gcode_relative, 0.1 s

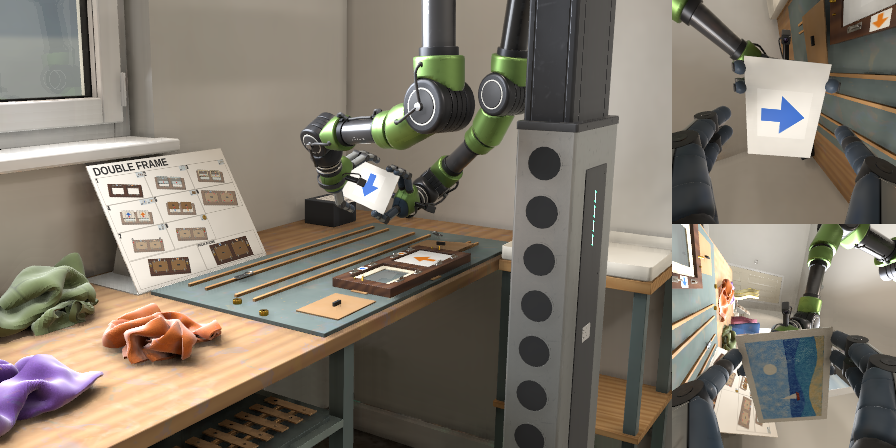R 358 -84 173, -4 95 31, -25 -31 92, 95, tips 0 -55 145, 12 57 146, -12 57 146. L 400 -41 199, 3 -95 -31, 26 31 -92, 114, tips 0 66 145, 12 -65 147, -12 -65 147. Base. Camera -673 1575 508, 57 -80 -21, -82 -58 0

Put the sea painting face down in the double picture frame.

T1 G91 G1 X0.0 Y0.0 Z0.0 A0.0 B0.0 C0.0 S80.9
T2 G91 G1 X0.2 Y-7.6 Z-2.1
